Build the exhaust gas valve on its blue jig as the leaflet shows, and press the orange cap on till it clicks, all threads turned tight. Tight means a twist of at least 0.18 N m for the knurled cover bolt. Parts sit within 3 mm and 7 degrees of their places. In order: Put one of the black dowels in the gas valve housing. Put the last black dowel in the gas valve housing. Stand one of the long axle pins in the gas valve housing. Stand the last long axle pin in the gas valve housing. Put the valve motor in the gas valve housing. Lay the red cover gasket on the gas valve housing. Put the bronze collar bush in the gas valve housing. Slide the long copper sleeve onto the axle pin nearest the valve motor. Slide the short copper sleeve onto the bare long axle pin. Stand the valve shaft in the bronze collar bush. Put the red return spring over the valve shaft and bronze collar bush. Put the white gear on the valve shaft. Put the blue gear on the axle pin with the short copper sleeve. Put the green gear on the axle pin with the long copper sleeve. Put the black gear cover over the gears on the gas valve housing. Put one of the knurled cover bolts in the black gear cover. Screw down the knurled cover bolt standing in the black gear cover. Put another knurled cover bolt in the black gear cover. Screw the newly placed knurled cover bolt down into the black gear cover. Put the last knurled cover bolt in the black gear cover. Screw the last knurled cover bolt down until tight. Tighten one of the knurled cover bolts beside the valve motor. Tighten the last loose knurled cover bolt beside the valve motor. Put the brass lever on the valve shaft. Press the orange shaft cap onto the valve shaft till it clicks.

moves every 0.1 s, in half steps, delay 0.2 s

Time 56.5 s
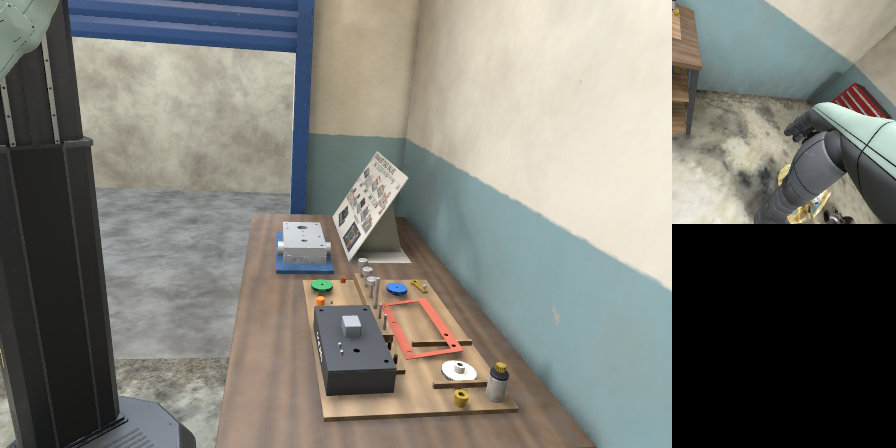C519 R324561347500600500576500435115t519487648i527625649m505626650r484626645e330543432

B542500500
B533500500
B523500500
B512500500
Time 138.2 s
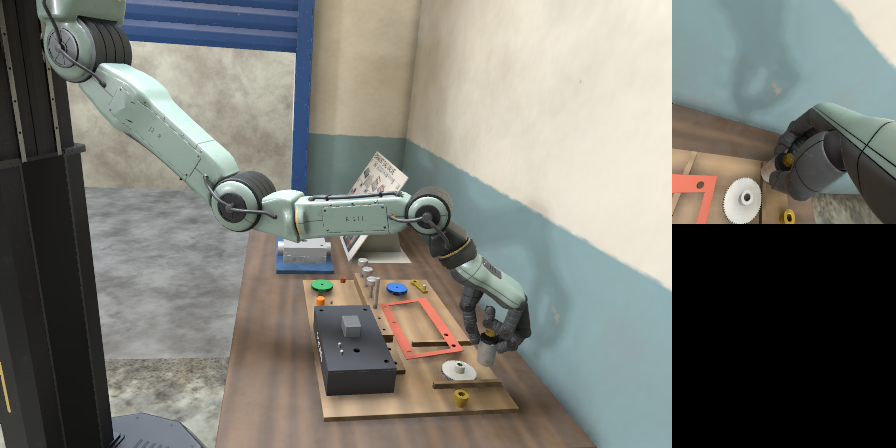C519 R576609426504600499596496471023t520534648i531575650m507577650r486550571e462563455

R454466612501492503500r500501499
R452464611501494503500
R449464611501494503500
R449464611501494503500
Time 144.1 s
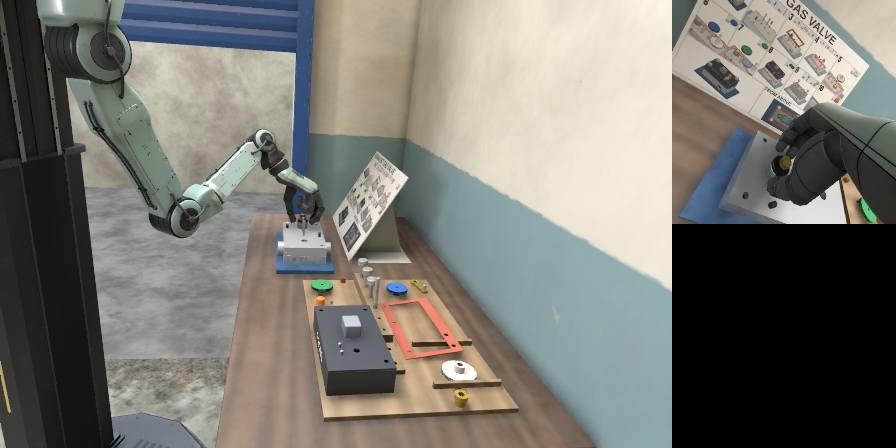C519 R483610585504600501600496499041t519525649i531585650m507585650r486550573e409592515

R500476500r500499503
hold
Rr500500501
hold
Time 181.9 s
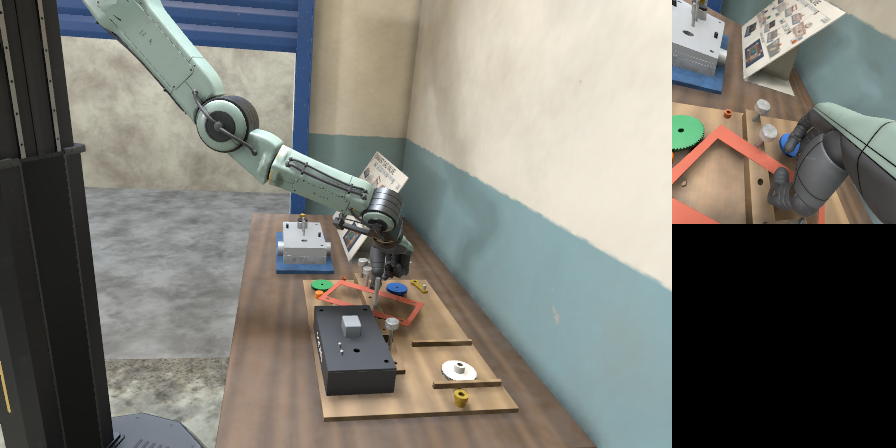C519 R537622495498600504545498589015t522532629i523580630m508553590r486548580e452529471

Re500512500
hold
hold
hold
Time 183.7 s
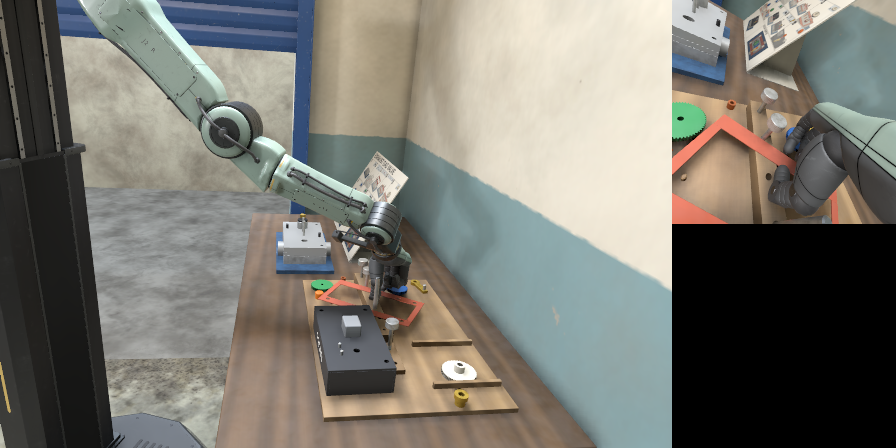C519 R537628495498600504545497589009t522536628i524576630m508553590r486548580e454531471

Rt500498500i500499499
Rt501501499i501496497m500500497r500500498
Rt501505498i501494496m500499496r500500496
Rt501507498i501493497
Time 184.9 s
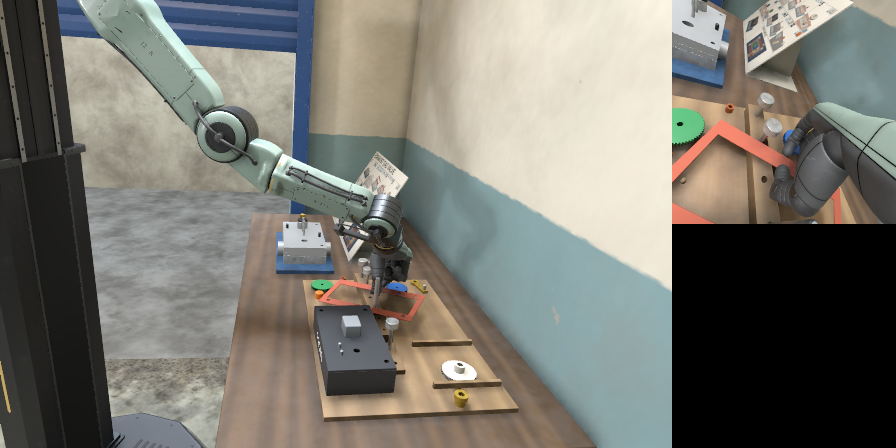C519 R537625495497600502545499589007t522536629i524572631m508552580r486549572e451534472

Ri500497499m500501499r500501499
Rt500505498i500496499
R500498500
Re493518501
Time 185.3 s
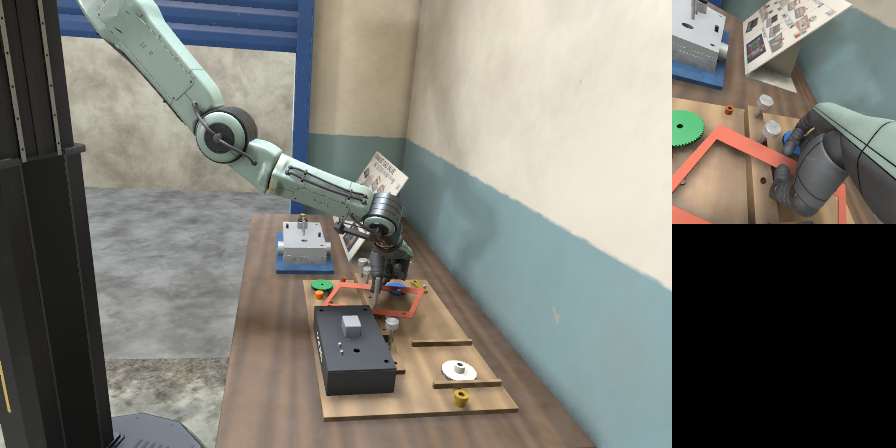C519 R537624495497600502545499589007t522537629i524571630m508553577r486550569e451534472

R500498500e487532502
Re486538501
Re487538502
Re487544502
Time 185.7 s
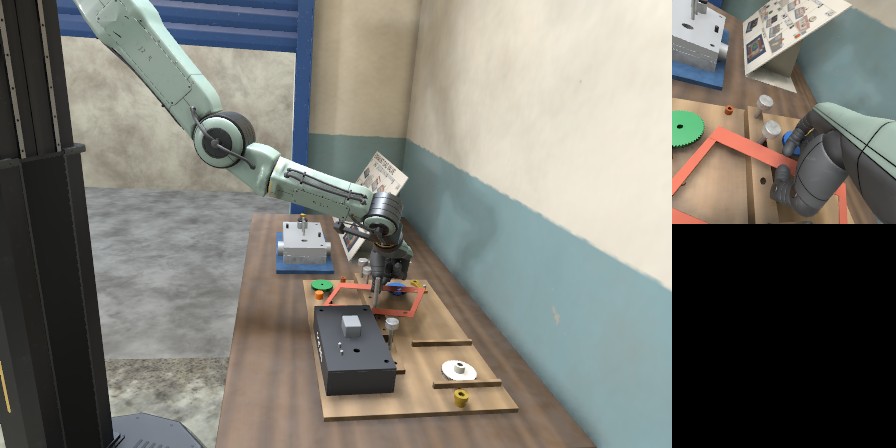C519 R537624495497600502545499589007t522537629i524571630m508553577r486551569e449538472

Re488546500
Re490548501
Re493548501
Re495546502
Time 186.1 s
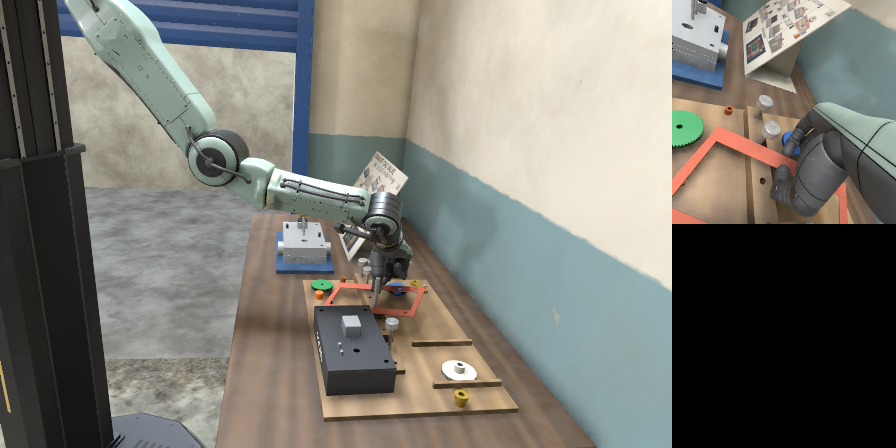C519 R537624495498600502545499589007t521537629i524571630m508553577r486551569e446547472

Rt502506497i501497499e496540500
Re497536501
Ri500497499e500532500
R500502500e500528500
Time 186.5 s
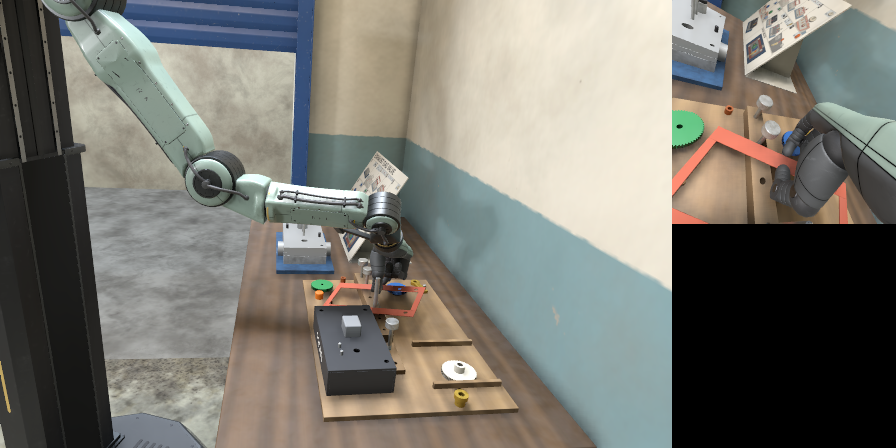C519 R537624495498600502545499589007t522537629i524571630m508553577r486551569e444557472

Re500520500
hold
hold
hold
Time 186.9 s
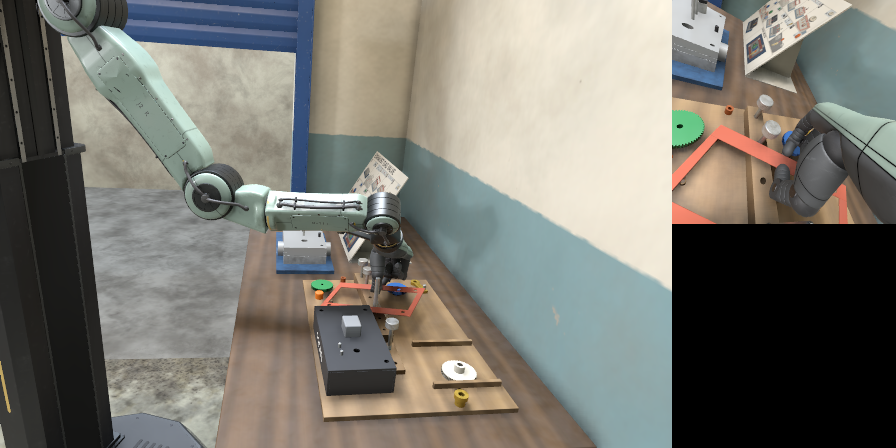C519 R537624495498600502545499589007t522537629i524572631m508553577r486551569e444564472

hold
hold
R500502500499500506500
R500504500499500511500
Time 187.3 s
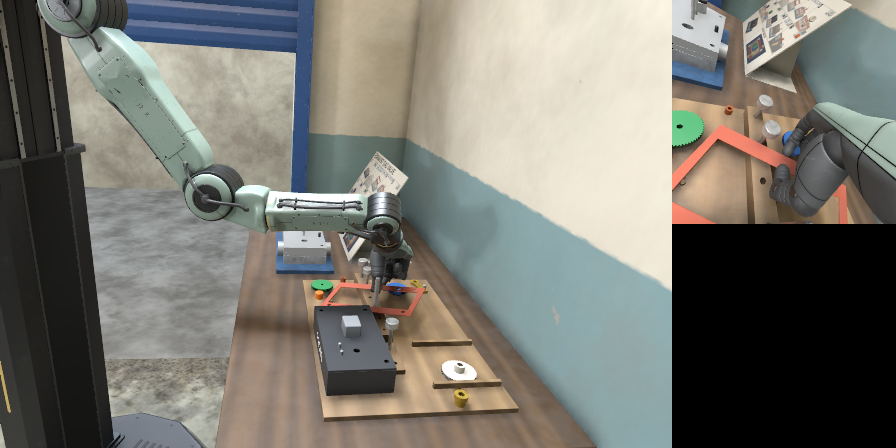C519 R537624495497600502545499589007t522537629i524572631m508553577r486551569e444564472

R503504499499500513500
R503506499500500512500
R502512501499500506500
R500516500498498503500
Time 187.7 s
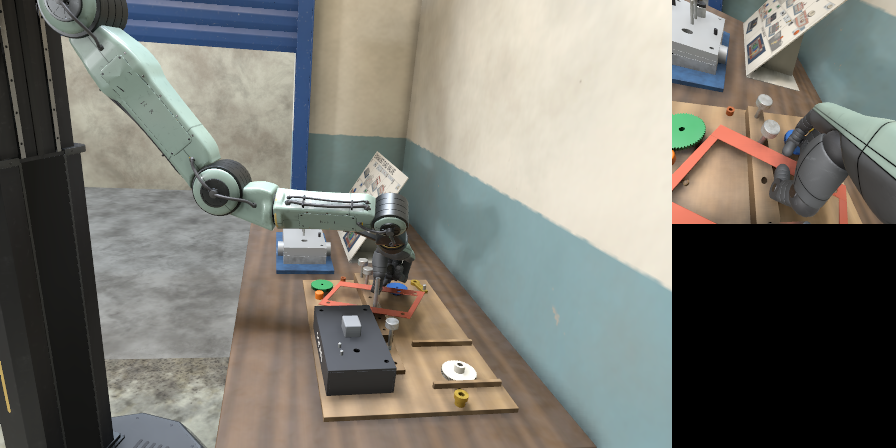C519 R537625495489599502545503589007t522537629i524572631m508553577r486551569e448561472

R497512501499494502500
R500504500500490500500
R500500500501488498500
R500500500500488500500
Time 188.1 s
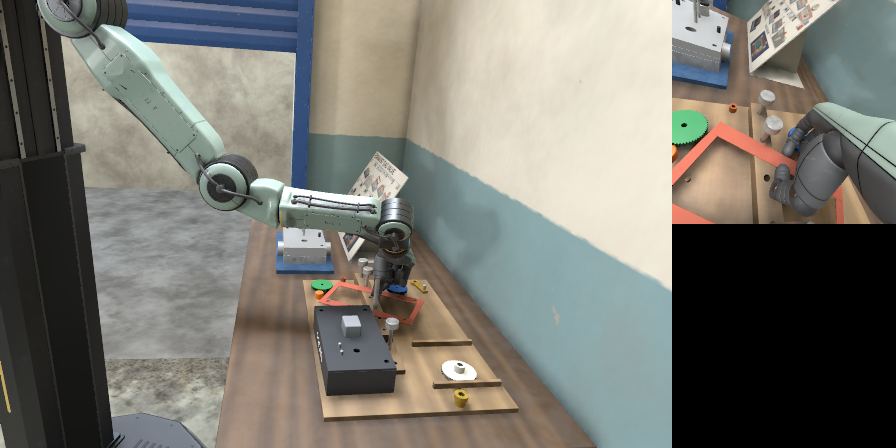C519 R537628495487599501542505590006t522537629i524572631m508553577r486551569e451558472

R497500501500488500500
R499498502500486500500
R499500502500488500500
R500500500500490500500
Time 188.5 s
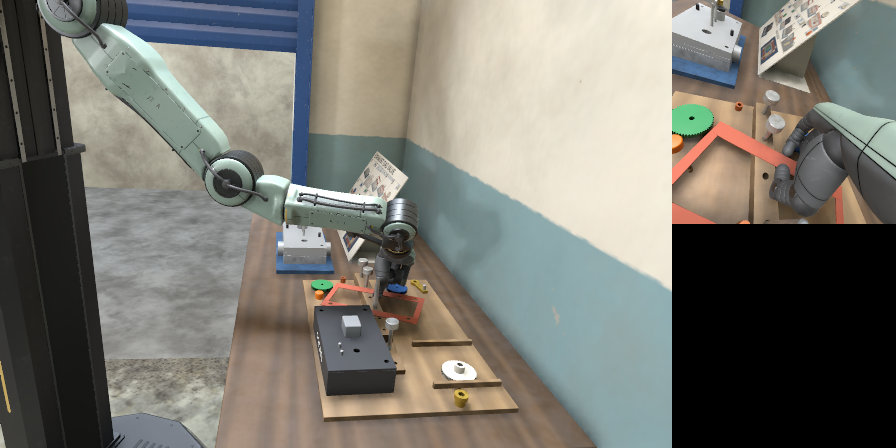C519 R537628495487599500534504594006t522537629i524572631m508553577r486551569e454555472

R500500500500494500500
hold
hold
Rt500504498i500498499
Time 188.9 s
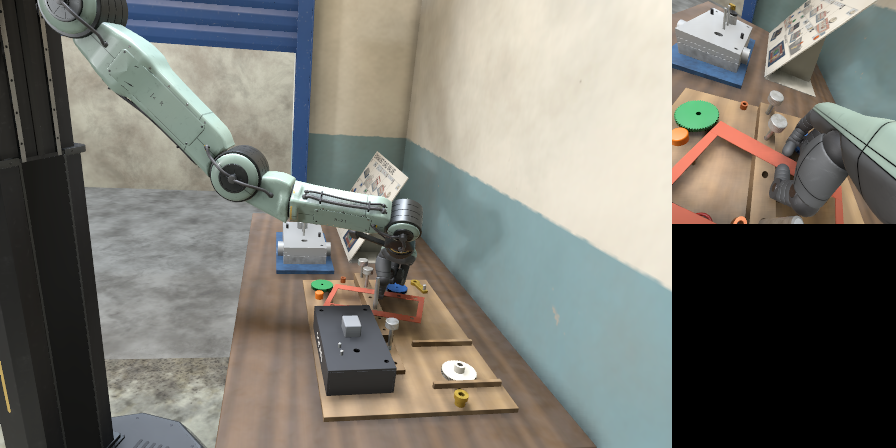C519 R537628495487599499527504596006t522537629i524572631m508553577r486551569e457553472

Rt500501499i500499500
Rt500499500i500501500
hold
Rt500498500i500501500
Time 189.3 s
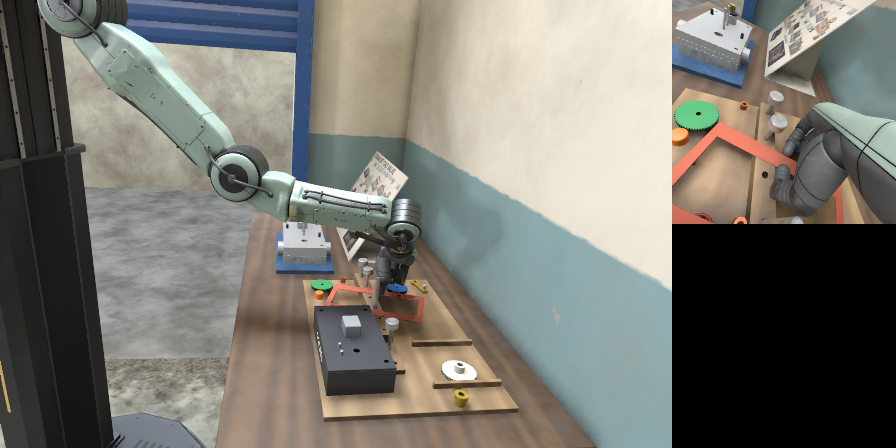C519 R537628495487599499528504596007t522537629i524572631m508553577r486551569e457553472

R500500500500498500500i500502500
Rt500497500i499503500
R500494500500500500500t500495500i499507499m500499504r500499503
R500474500t500497500m500500507r500499506
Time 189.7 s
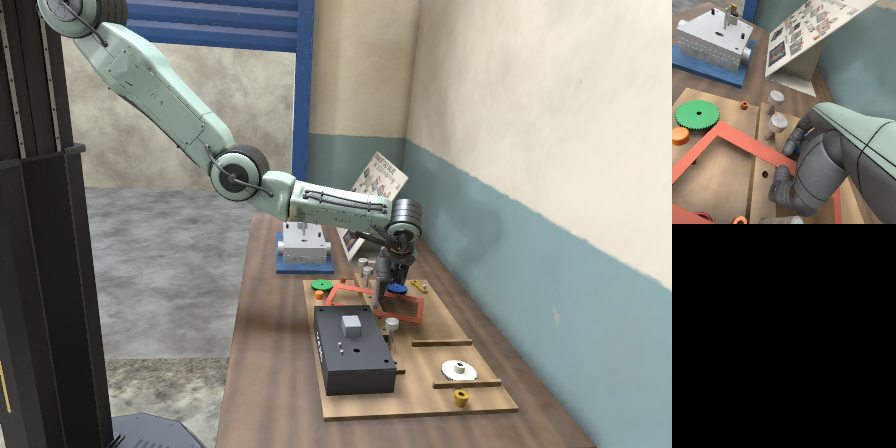C519 R537628495487599499527504596010t522535628i524574631m508553577r486551569e457552472

R500452500500502500500t500499500m500499509r500499507
R500446500500510500500t500501500i500501500m500500507r500499506
R498452499500522500500m500500505r500499505
R497464498500536500500m500500503
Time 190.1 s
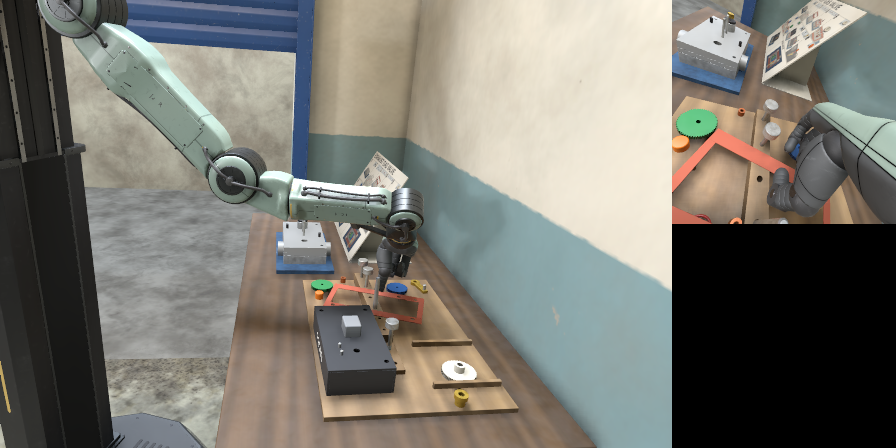C519 R537621495488599499529504596016t522531628i523580630m508552585r486549575e456554472

R497476498501550498500
R496486500501556498500m500500501
R496494500501558498500
R497496501499558497500
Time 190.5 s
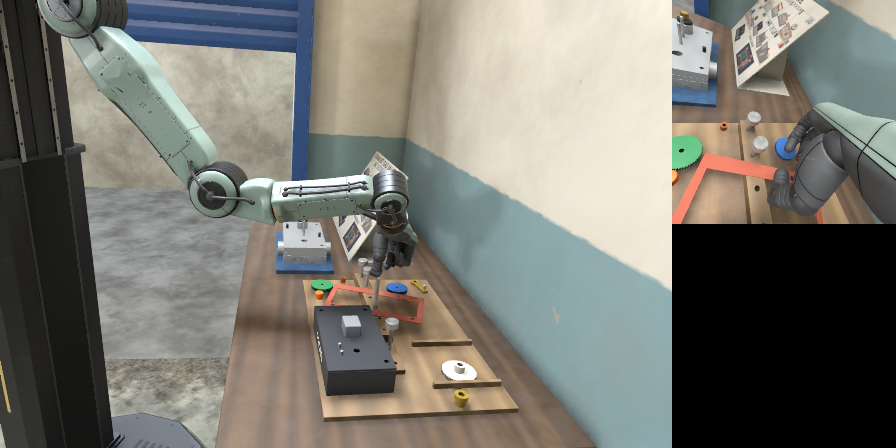C519 R537613495489599503556504583015t522532628i523580630m508552589r486549579e446562472

R497496501499558497500
R496496500499560497500
R496498500499560497500
R496498500497558496500
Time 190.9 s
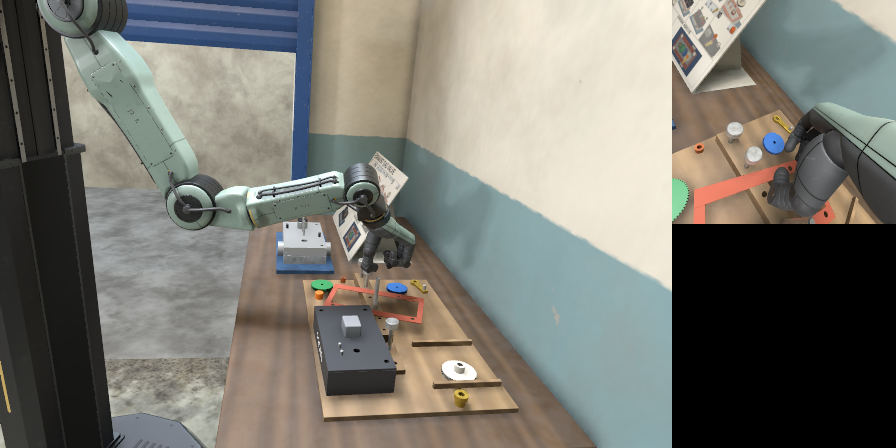C519 R536612495493599507587503550015t522532628i523580630m508552589r486549579e434570475

R497496501497558496500
R497496501497558498500
R497498501497558498500
R497496501497558498500
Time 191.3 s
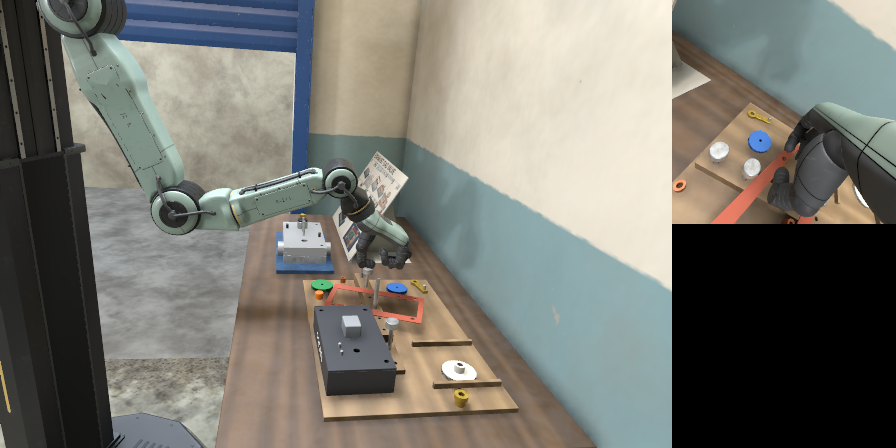C519 R535611495498600509600501507015t522532628i523580630m508552589r486549579e424575479

R496496503496558500500
R496496503496558500500
R497498501496558500500
R497498501496560500500
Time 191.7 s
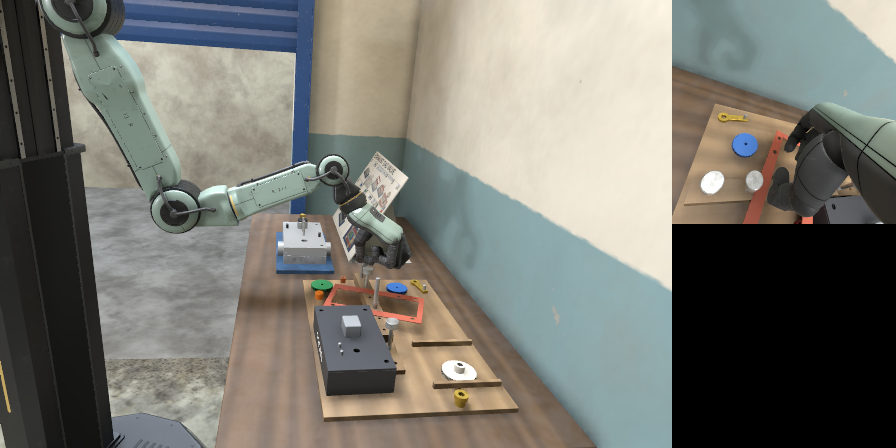C519 R535610495503600507593500463015t522532628i523580630m508552589r486549579e421576484

R498496503496560503500
R498496503496558503500
R499496502496558503500
R499498502496558503500
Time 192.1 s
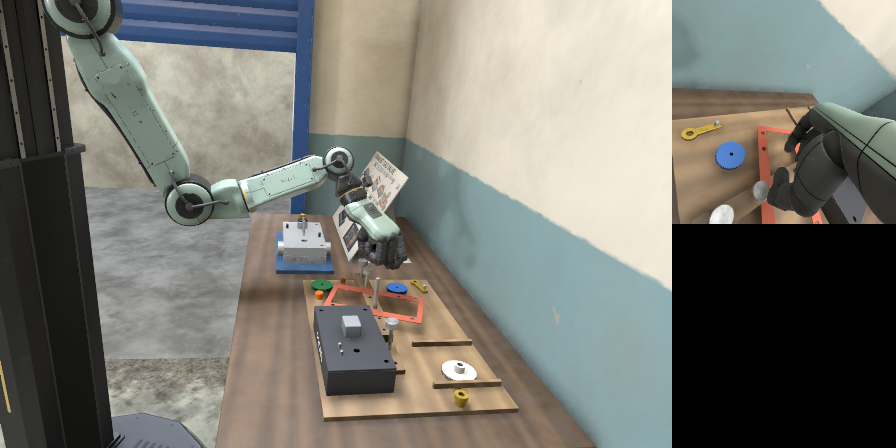C519 R534609495505600503567499426015t522532628i523580630m508552589r486549579e426573489

R499496502496560503500
R497496501497560505500
R499496502497558505500
R499502502498556503500
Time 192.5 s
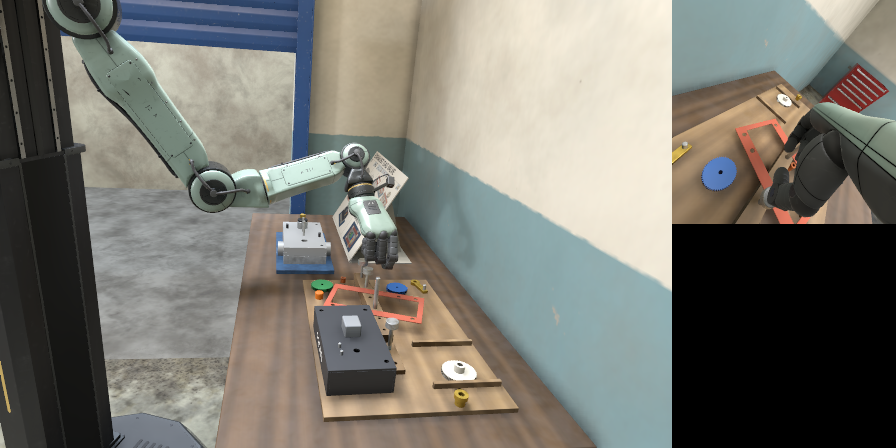C519 R534609495505600499528497404015t522532628i523580630m508552589r486549579e436567496

R497506501498554503500
R498516499500544504500
R500524500501534503500
R500534500499520502500
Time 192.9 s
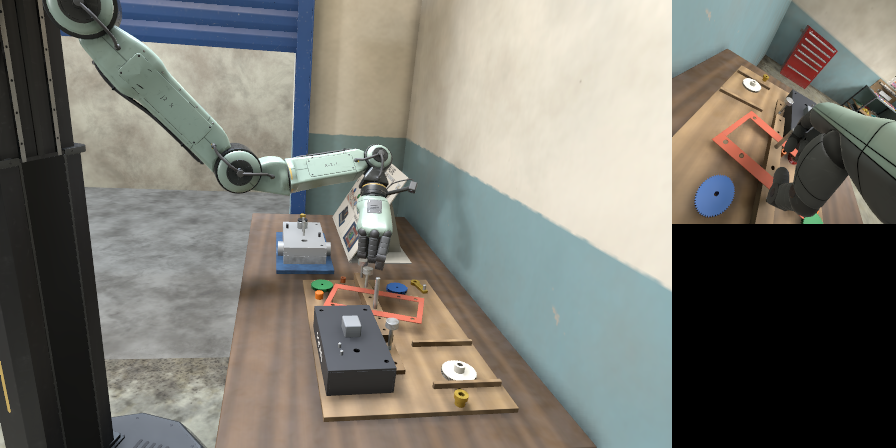C519 R534610496502600495487496401015t522532628i523580630m508552589r486549579e449557501

R500540500
R497540501
R497534501
R500520500
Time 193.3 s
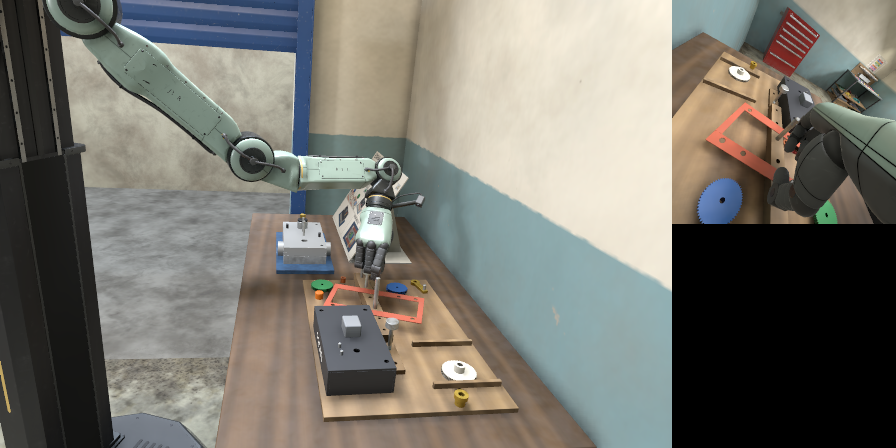C519 R533618495500600495475495403015t522532628i523580630m508552589r486549579e456550502

hold
hold
hold
R502512501497500501500
R502526501497498501500
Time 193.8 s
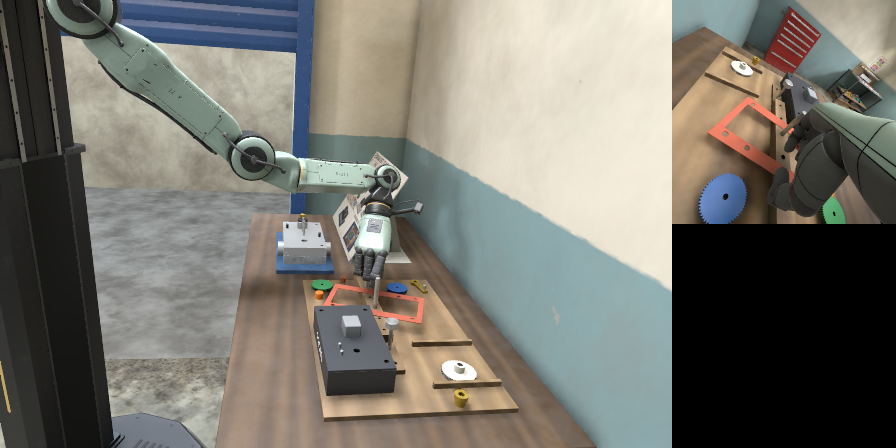C519 R533621496501600495475495403015t522532628i523580630m508552589r486549579e456549502

R502526501497498501500
R500520500
R500514500
R498512499e502504501
